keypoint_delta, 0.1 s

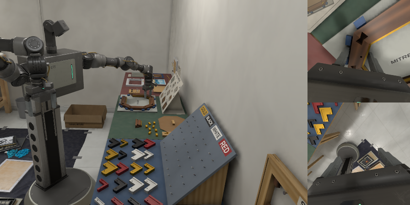R -490 471 1044, 0 100 0, -52 0 -85, 110. L -18 816 2208, 0 100 0, -69 0 -73, 56. Base. Camera 1643, 2 37 93, 100 -5 0

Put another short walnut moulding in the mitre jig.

R500500500 L501501500496500497502500504 B500500500
